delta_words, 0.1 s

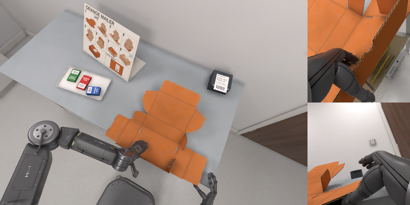R 253 810 -62, -35 17 92, 64 -67 37, 81, tips 13 -11 103, 18 88 105, 3 90 105, -11 90 102, -24 88 85. L -56 827 59, -13 98 -12, -71 -18 -68, 81, tips 13 7 103, 18 -89 104, 3 -90 105, -11 -90 102, -24 -88 86. Base. Camera 851, 2 92 39, 100 -2 0

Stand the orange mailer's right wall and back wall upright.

R up 28 away 14 tipnear 8 ccw 6 tipleft 14t500501501i500501500m500500500l500500500 L left 1 down 7 tipnear 1 tipleft 1t499499500i500500500m502496500l500500500 B500500500
